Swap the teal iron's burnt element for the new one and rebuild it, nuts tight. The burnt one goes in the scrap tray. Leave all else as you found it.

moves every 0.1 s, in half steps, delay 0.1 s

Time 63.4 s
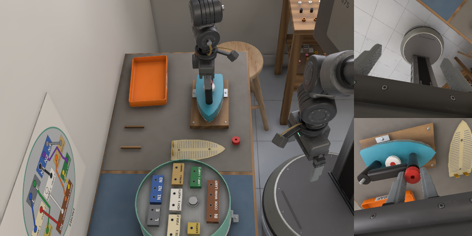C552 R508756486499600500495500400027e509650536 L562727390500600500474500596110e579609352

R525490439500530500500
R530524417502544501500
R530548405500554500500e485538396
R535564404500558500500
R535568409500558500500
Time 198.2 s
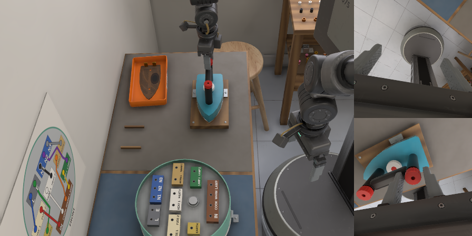C552 R510759512501600500514500599037e518663566 L563727390500600500474500596110e579609352

R500500500499378502500
R500500500500378500500e500494500
R500500500500376500500
R500500500500378500500
R502500501500378500500e500494500
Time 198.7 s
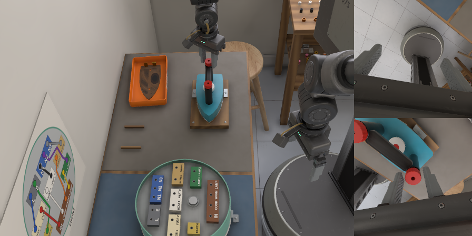C552 R510759512500600500417500555037e518662566 L563727390500600500474500596110e579609352

R500500500500378500500
R500498500499376502500
R500500500499378502500e501494498
R500500500500376500500
R500500500502378501500
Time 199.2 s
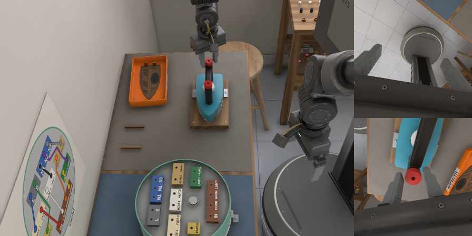C552 R510759512500600499414499449037e518661566 L563727390500600500474500596110e579609352

R500500500500386500478
R502500501500426500500e499494496
R502500501500476500500
R500498500500542500500
R500500500500596500500
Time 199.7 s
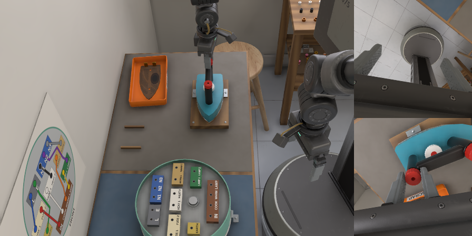C552 R510759512500600500473500404028e517660565 L563727390500600500474500596110e579609352

R500500500500618500500
R500498500500622500500e500502500
R500500500500626500500
R500500500500624500500
R502500501500622500500e500502500
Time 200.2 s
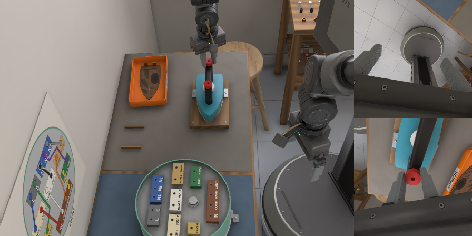C552 R510759512500600500404500471027e517661565 L563727389500600500474500596110e579609352

R502500501498624499500
R502500501498624499500
R502498501500626500500e501502504
R502498501500624500500
R502500501500622500500
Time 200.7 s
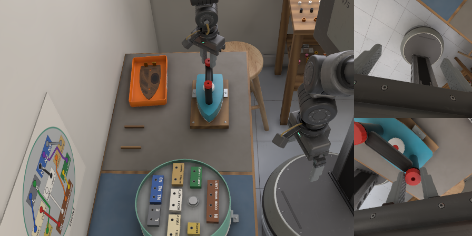C552 R510759512500600500432500573027e517662566 L562727390500600500474500596110e579609352

R502500501498622499500e502502505
R503500499498624499500
R503500499498626499500
R503500499498624499500e501502503
R503500499498622499500
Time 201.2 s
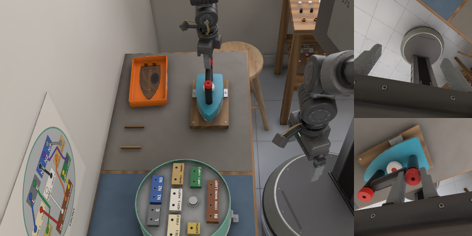C552 R510759512500600500537500593027e518664566 L562727390500600500474500596110e579609352

R503498499498624499500
R503498499498624499500
R503500499498624499500e502502505
R503500499500624500500
R501500498500624500500
